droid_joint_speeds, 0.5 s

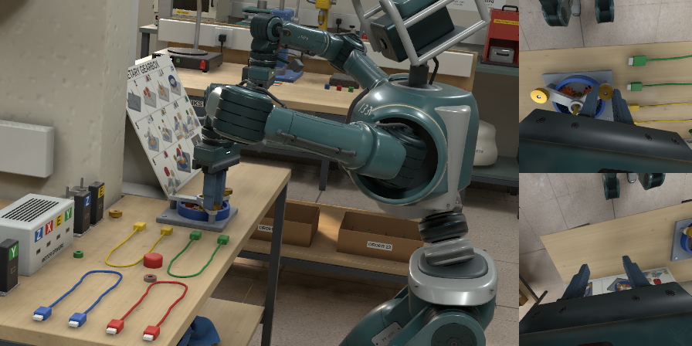R joints 119 56 -96 113 -68 101 -123, 386 -237 173, 0 0 -100, -1 100 0, 60. L joints 107 36 -102 113 -78 83 -122, 399 117 59, 0 0 -100, 29 96 0, 25. Torso joints 311. Base. Camera 38 1747 574, 16 -95 -26, -98 -19 9

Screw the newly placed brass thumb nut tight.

[0.00, 0.00, 0.00, 0.00, 0.00, 0.00, 0.00, 0.46, 0.00, 0.01, 0.00, 0.00, 0.00, 0.00, -0.02, 0.68, 0.000, 0.000, 0.000, 0.000]
